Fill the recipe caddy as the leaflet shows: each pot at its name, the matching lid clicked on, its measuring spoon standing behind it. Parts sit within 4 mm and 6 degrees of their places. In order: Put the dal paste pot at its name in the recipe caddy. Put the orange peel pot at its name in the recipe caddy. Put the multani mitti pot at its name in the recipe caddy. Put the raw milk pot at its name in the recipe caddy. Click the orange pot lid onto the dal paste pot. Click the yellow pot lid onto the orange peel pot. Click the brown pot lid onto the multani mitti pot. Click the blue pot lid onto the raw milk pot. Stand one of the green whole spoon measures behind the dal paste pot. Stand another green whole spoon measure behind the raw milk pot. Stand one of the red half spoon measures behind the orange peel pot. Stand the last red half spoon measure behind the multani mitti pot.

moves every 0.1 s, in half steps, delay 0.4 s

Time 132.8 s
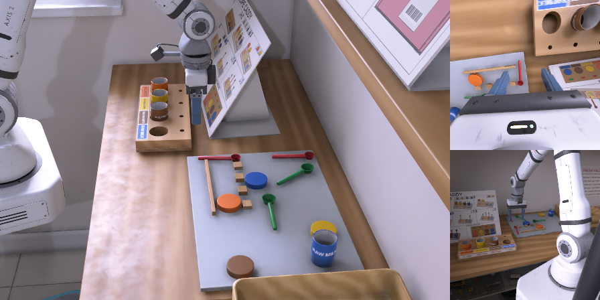C533 R485667541499600501493499600070e416550521

R565500411
R565500411
R565502411498502500500
R565502411
R565500411
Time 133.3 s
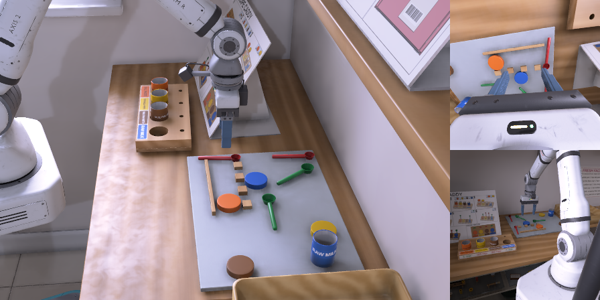C533 R502667517499600501494499600070e428555512

R563500411500502498500
R563500413
R565500413
R565500411
R564502409
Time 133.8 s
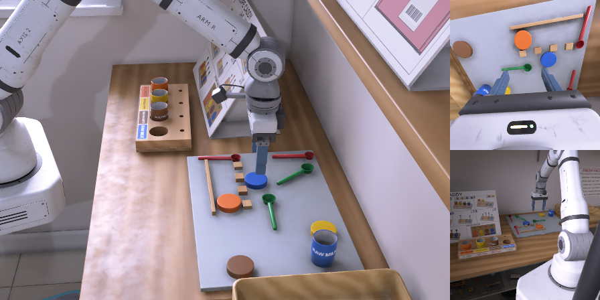C533 R518667495499600500494500600070e438563504

R565502411500502500500
R562510417
R555526425
R539538446
R520542474
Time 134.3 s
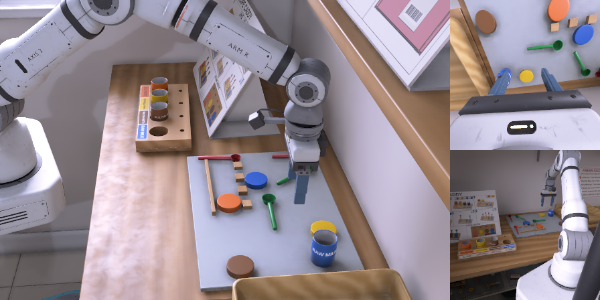C533 R537667469499600500495500600070e453582489

R505530493
hold
hold
hold
hold
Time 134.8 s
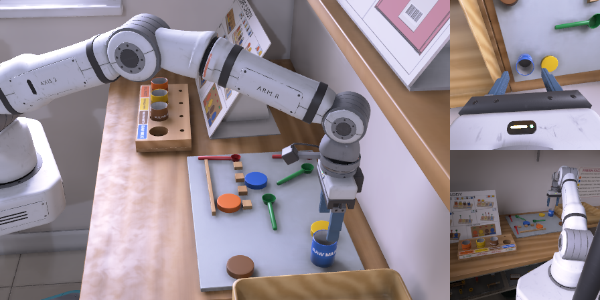C533 R547674455499600501496499600070e461597482

R498512502500500498500
R497526505
R498538502
R500544500
R500536500
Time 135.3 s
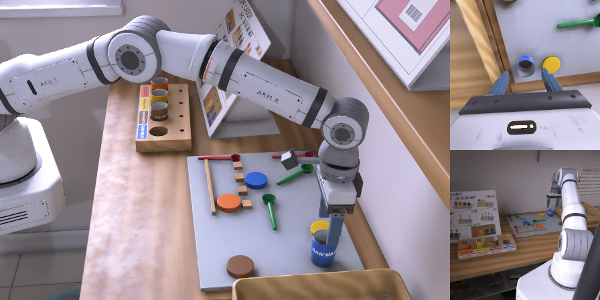C533 R547676454499600500496500600070e461597482

R498524500
R498512500
hold
hold
R500500500500500500460
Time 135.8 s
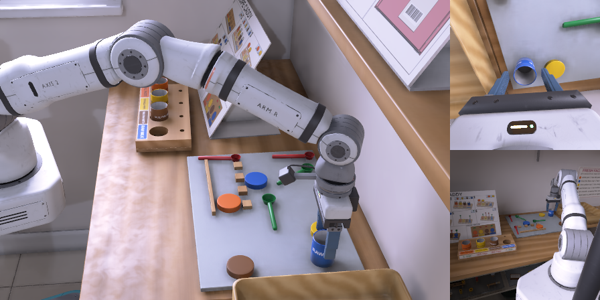C533 R547685455500600500496500600070e462600482

R500500500500500500460
R500502500500500500460
R500500500500500498460
R500500500500500500460
R500498500500500500460
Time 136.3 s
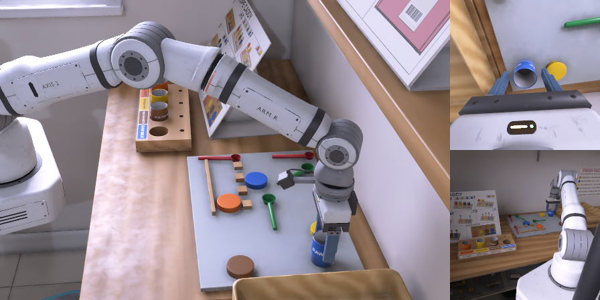C533 R547686455500600500496500600067e462600482

R500500500500500500490
R498498500500500500490
R498500500500500500490
R500500500
hold
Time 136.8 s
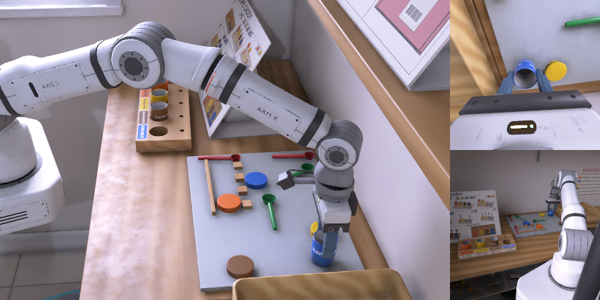C533 R547687455500600500496500600046e462600482

hold
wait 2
R496480503
R490460510
R470456536
R449466562
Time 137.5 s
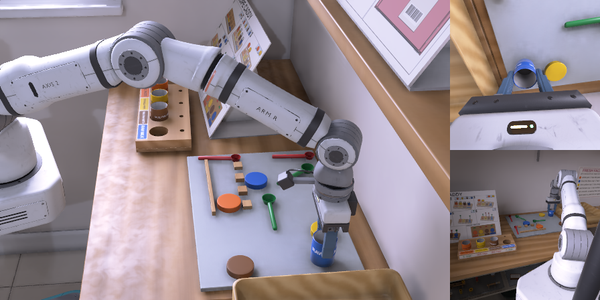C533 R547687455500600500496500600046e462600482

R433478580
R428486585
R428490585
R431492586500498502500
R429492587
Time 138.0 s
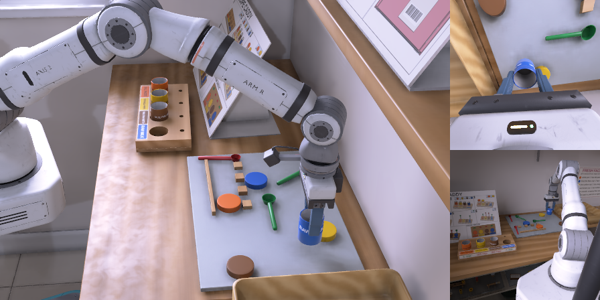C533 R539679464501600500496500600046e457588487

R429492587
R428490585500498500500
R428490585
R430492584
R430492584
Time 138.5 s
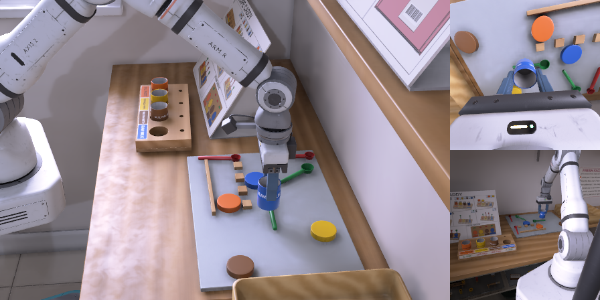C533 R520676488501600500495500600046e444569499

R430492584502498502500
R428490585
R429492587
R429492587
R430492584500498500500
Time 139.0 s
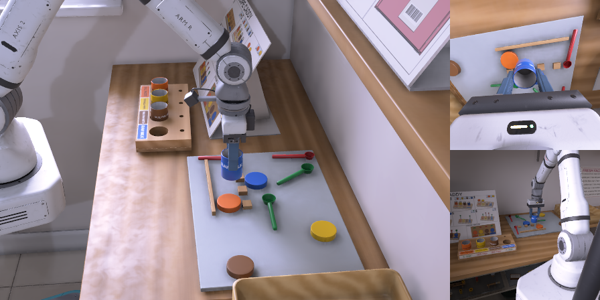C533 R499674513501600500494500600046e427555512

R430492584
R431492586
R431492586502498500500
R430492584
R430492584
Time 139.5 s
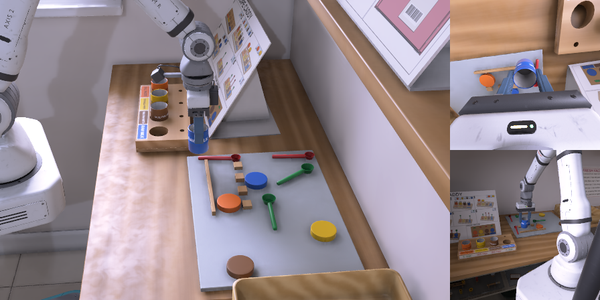C533 R481672534501600499492501600046e417550519

R435504579
R446518569
R467530543
R487534517
R498522502
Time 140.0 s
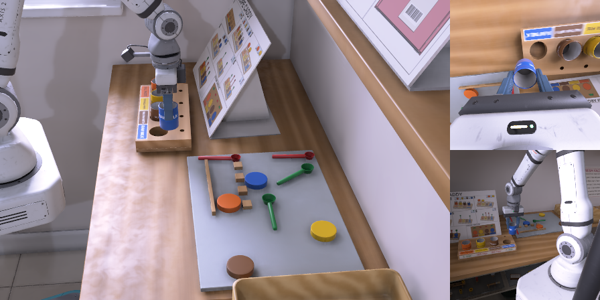C533 R461671559502600500492500600046e403546527

hold
hold
R500512500
R500526498500500502500
R500534498
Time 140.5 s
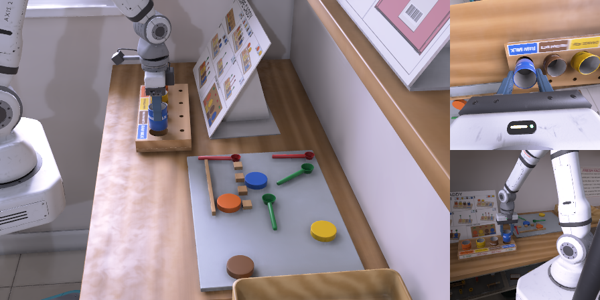C533 R456677564501600501492500600046e405547531

R502534498
R500530500
R500524500
R500512500
hold
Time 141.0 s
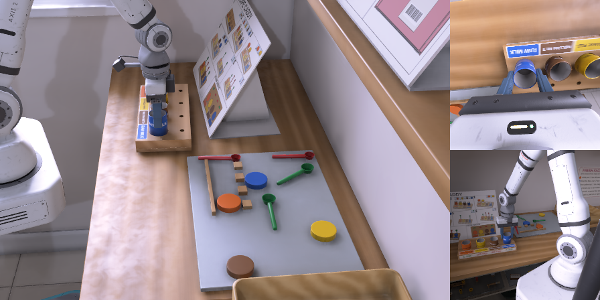C533 R456683564500600501492499600046e409549533

hold
R500502500500500500514
hold
hold
hold
hold
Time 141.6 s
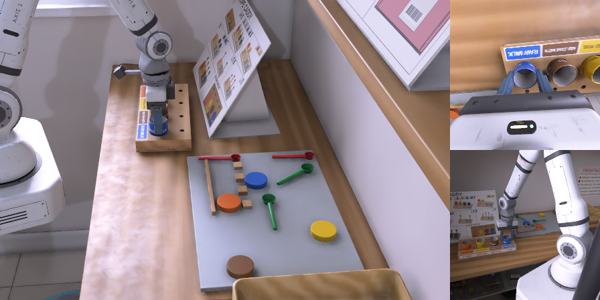C533 R456686564500600501492499600046e412551535

hold
R500490500
R502472500
R508452488
R519436472
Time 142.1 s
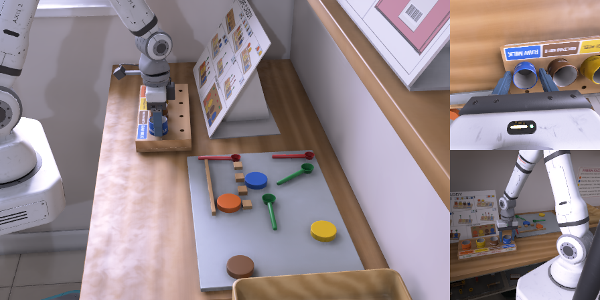C533 R456687564500600501492499600060e413551535

R533436449500500500515
R546452430
R554474419
R557490414
R557500412
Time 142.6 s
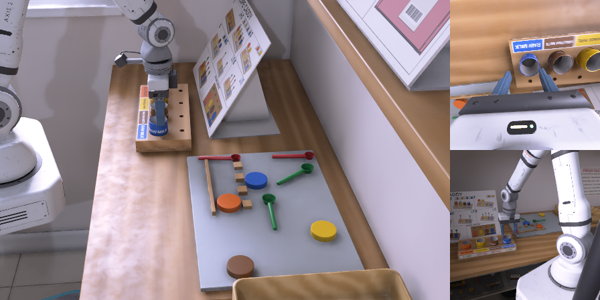C533 R459676560501600501492499600060e407548530

R559508412
R559512414498502500500
R559514414
R557514412
R557514412
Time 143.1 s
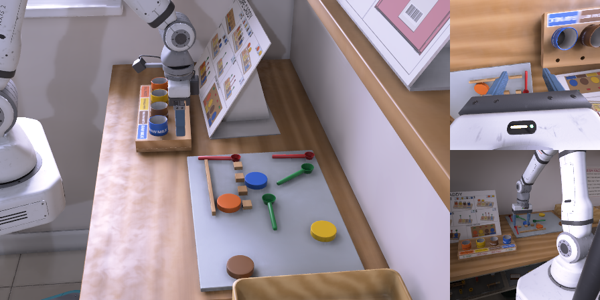C533 R476671535500600501492499600075e411547519

R559514412
R559516414498500500500
R554526419
R546540430
R532546451
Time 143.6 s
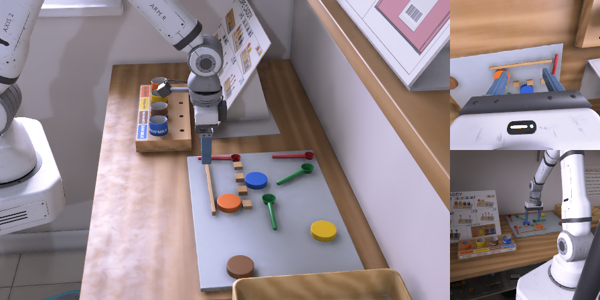C533 R489674514500600501492499600075e420551513

R514542479
R503528495
R498512500
hold
R500500502500502500500
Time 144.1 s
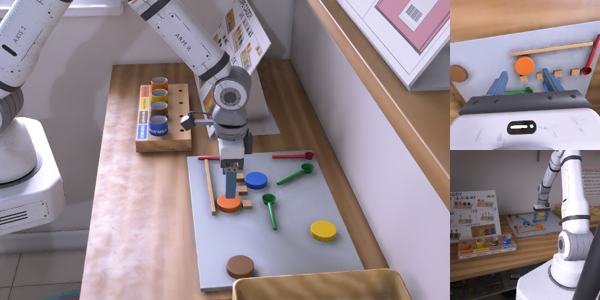C533 R501683496499600500493500600075e433560504

R500500502
hold
R500510500
R500530500
R500544502
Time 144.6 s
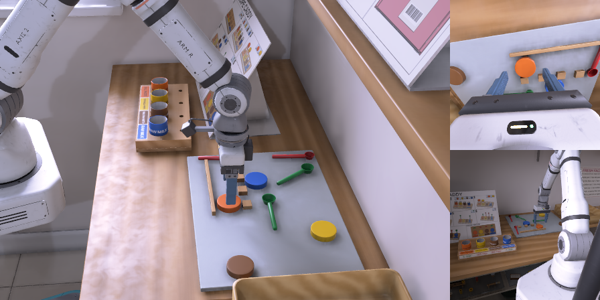C533 R501686497500600500493500600075e436561504

R500544502
R498530500
R498514500
R500502500
hold
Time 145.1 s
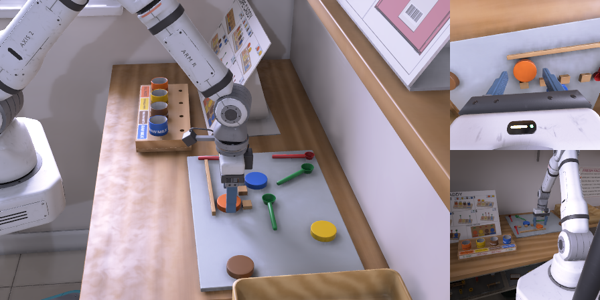C533 R501692497499600500493500600075e439564503

R500500500500500500460
R500500500500500500460
R500500500500500500460
R500500500500500498460
R500500498500500498460
R500500500500500500460
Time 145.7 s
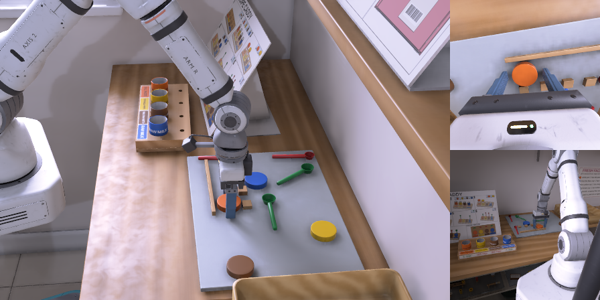C533 R501695497500600500493500600073e441566503

R500500500500500500490
R500500500500500500490
R500500500500500500490
hold
hold
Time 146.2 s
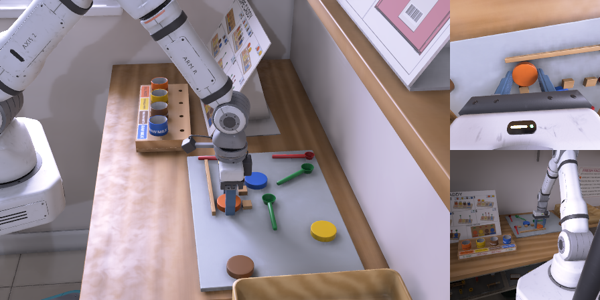C533 R501695497500600500493500600052e441566503

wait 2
R499480504
R494460513
R480454544
R467460575
R461470595500498498500
R458478601501498496500
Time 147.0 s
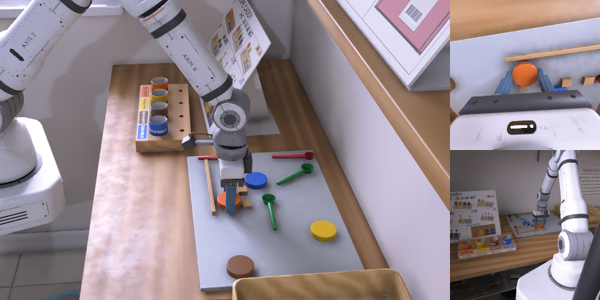C533 R501693497500600500493500600052e440565503

R456484604501500496500
R458484603501500496500
R458482603
R456482604501500496500
R458484603501500496500
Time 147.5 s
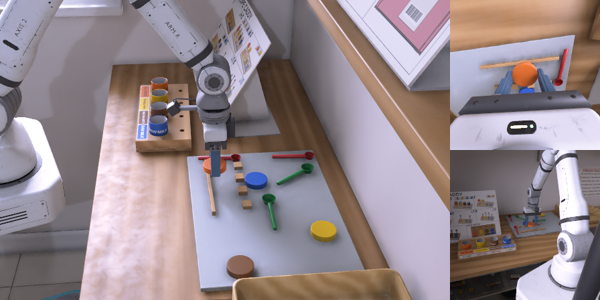C533 R492684520503600500493501600052e430557513

R458484603503498495500
R458482603
R458482603501500496500
R459482605501500496500
R459484605501500496500
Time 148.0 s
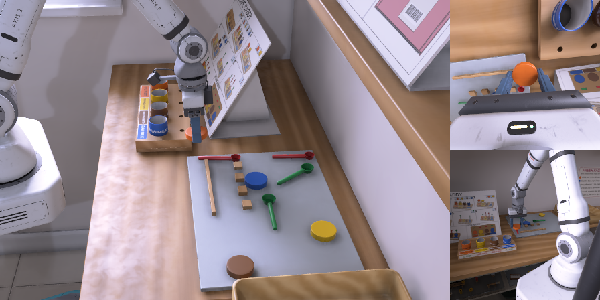C533 R481680548507600500493501600052e419552525

R458484603501498496500
R458484603501498496500
R459482605501500496500
R461482605501500496500
R461484605
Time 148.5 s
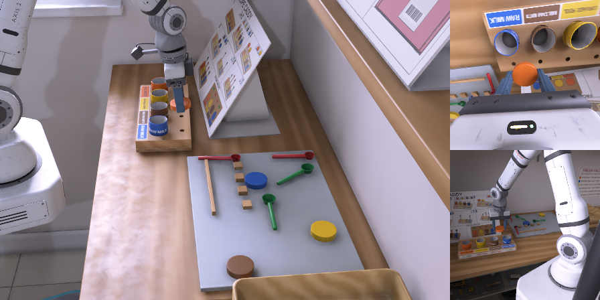C533 R469675576511599501492500600052e411550536

R460486603502498498500
R461496597502498498500
R463508586502500498500
R478524555
R492532522
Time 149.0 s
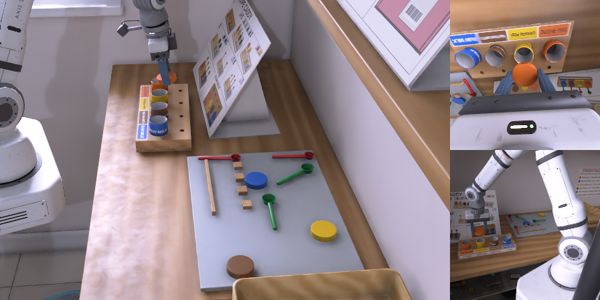C533 R457670607515599501491500600052e404553549

R500522502
hold
hold
hold
hold
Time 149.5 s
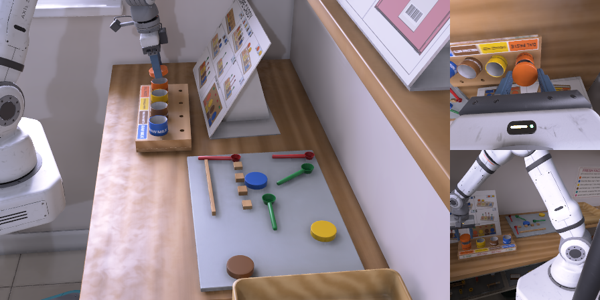C533 R451675620516599501491500600052e404557558

R500500500
R498506500
R498518500
R498524500500500502500
R498518500
R500512500
R504506499
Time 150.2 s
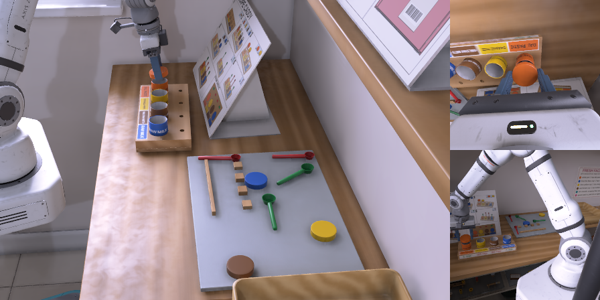C533 R451676619516599502491500600052e405558558

R506504499500500502500
R504502499501500506500
R500504502500500510500
R498504502499500516500
R498508500497500519500
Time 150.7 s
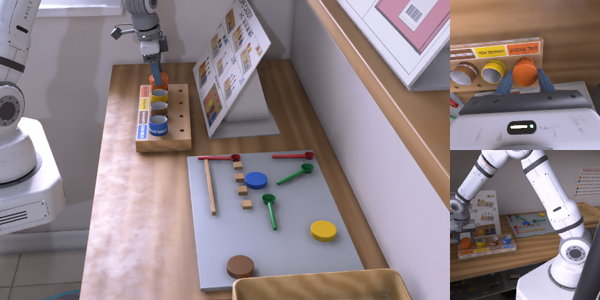C533 R452680620515599502491500600052e406560560

R498514498499500516500
R498516498
R498518500
R498520500498500500500
R498518500498500502500
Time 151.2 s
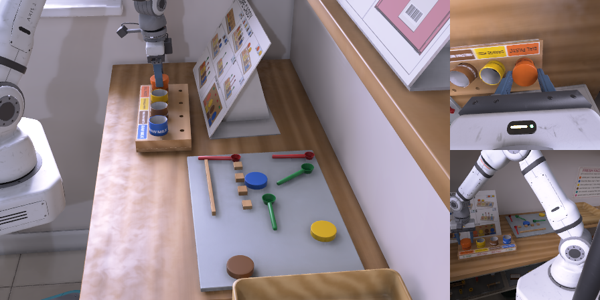C533 R452682620504600501491499600052e410562561

hold
hold
R498506498
R498494498
R498492498
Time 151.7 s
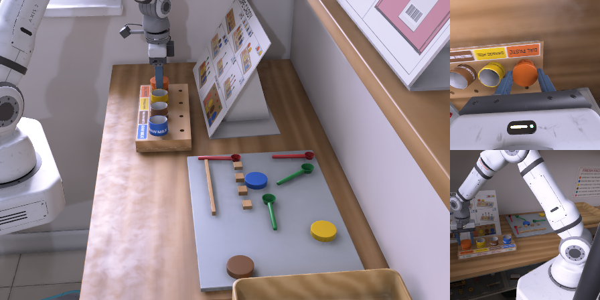C533 R452683620500600501491499600052e411563562

hold
hold
hold
R500502500
R500504502500500500514
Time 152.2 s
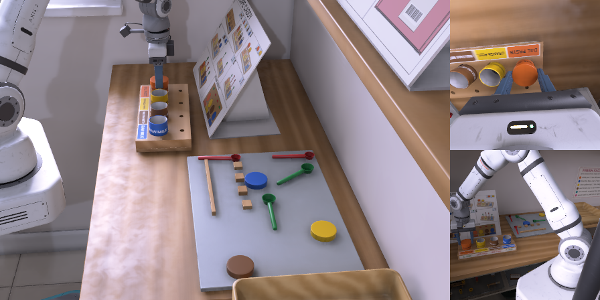C533 R451682619500600501491499600052e411562562

R502504502
hold
hold
R500496498
R502480498
R506464489
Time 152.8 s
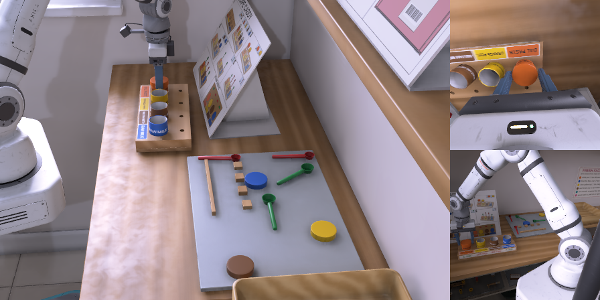C533 R452683620500600501491499600061e411563562

R524460463
R543466435500500500509
R556482418
R561496411498502500500
R562500409
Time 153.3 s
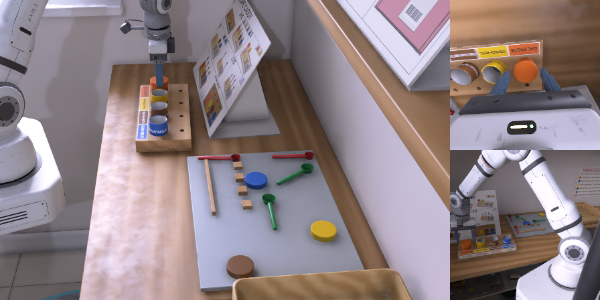C533 R452679619500600501491499600066e410561560

R560502407500502500500
R560502407500504500500
R560502409
R563500411498502498500
R562500409500502498500
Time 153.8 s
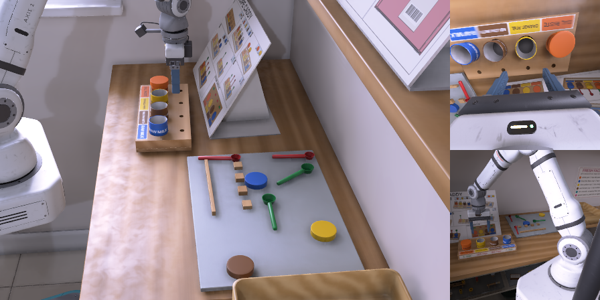C533 R467674598500600500492500600075e415557548

R562502409
R562502409498502500500
R560502409498504500500
R560502409
R562502409500502498500
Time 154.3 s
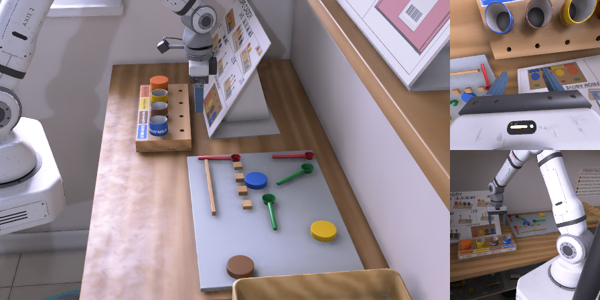C533 R483675573500600501494499600075e422556537

R562502409500502498500
R560502409
R560500409498502500500
R562502409498504500500
R562502409
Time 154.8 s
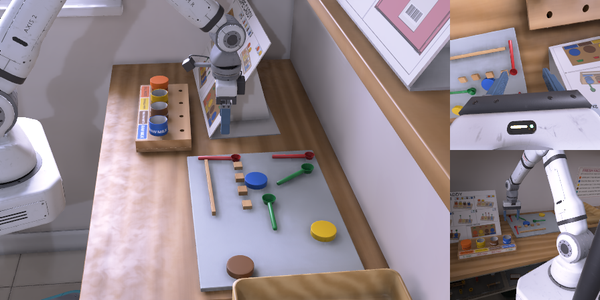C533 R500675548500600501497499600075e430559527

R562502409500502498500
R560502409500502498500
R560502409
R562502409498504500500
R562502409
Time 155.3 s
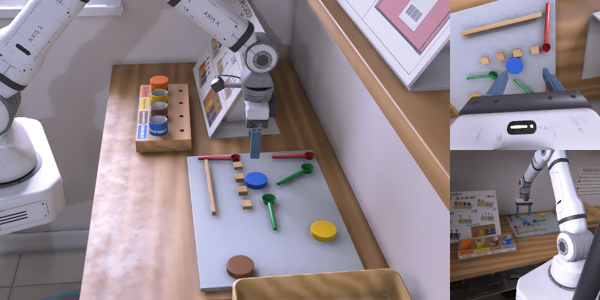C533 R519676521499600500499500600075e442567514

R562502409500502498500
R562502407500502498500
R560506409
R554520419
R546534432
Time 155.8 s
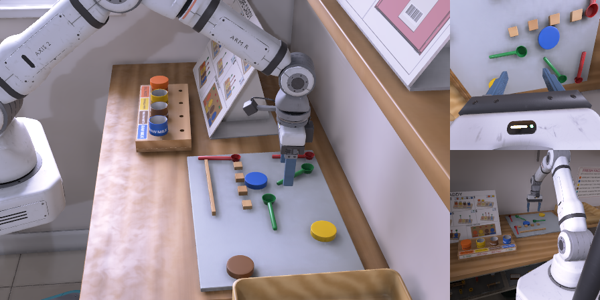C533 R534676499499600500501500600075e451576505

R527540460
R512538486
R502522500
hold
hold
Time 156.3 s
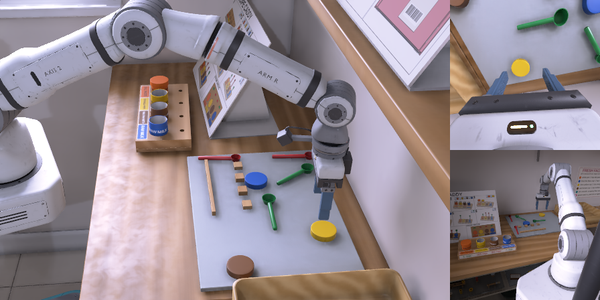C533 R549680476500600500502500600075e462594493

hold
hold
R500520500500502500500
R500538500502502500500
R500544500
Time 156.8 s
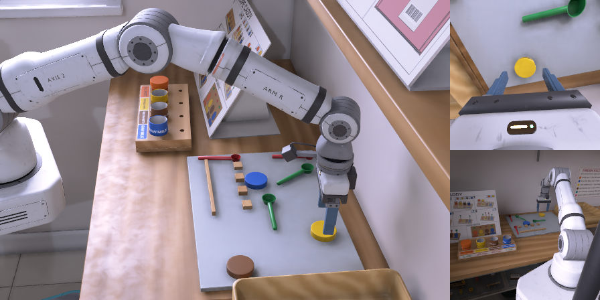C533 R550686474500600500502500600075e464598492

R500536500
R500522500
hold
hold
R498498500500500500460
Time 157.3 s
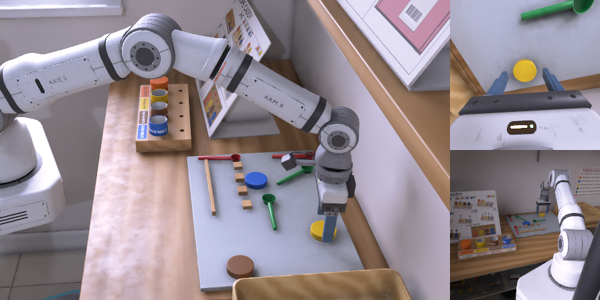C533 R550692474500600500503500600075e465601492

R498500500500500500460
R500502500500500500460
R500500500500500500460
R500500500500500500460
R500500500500500500460
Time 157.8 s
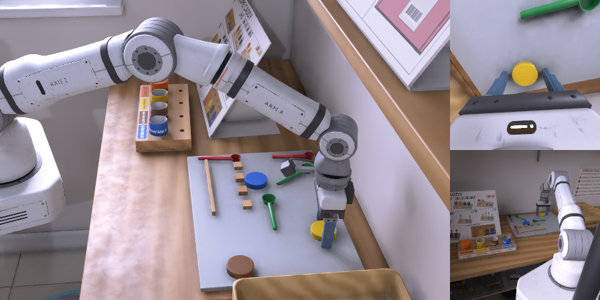C533 R550695474500600500503500600070e465602492

R500500498500500500490
R500500498500500500490
R498500500500500500490
hold
hold
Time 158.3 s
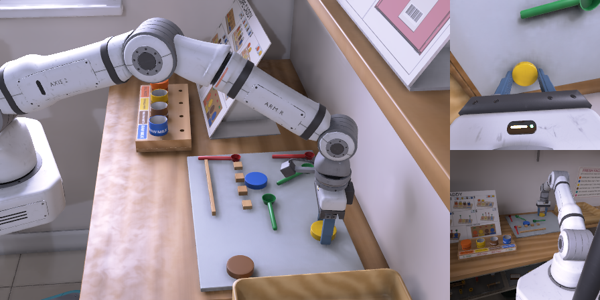C533 R550695474500600500503500600052e465602492

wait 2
R498480502
R492462510
R474454533
R454462559
R441472578500498498500
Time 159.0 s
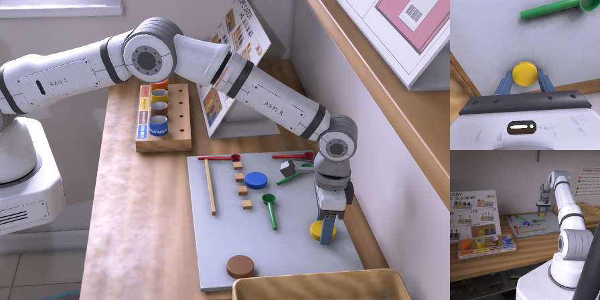C533 R550695474500600501503499600052e465602492

R434480583
R434484583500498498500
R434486583502498498500
R435486585502498498500
R435486585502498498500
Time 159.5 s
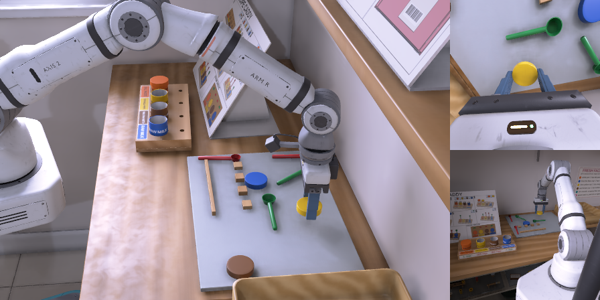C533 R540686488501600500502500600052e456582500

R435486585500498498500
R434486583500498498500
R434486583501496496500
R436486583
R437486585502498498500
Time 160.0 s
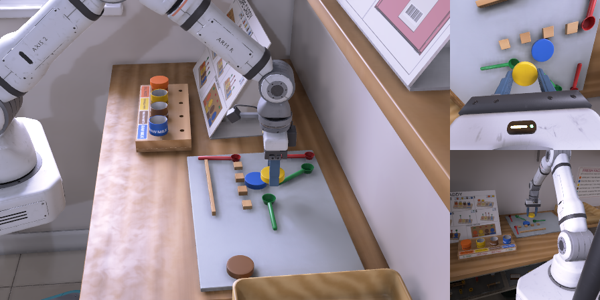C533 R522682511504600500500500600052e443567512

R437486585502498498500
R435486585502498498500
R434486583500496498500
R434486583500496498500
R437486585501498496500
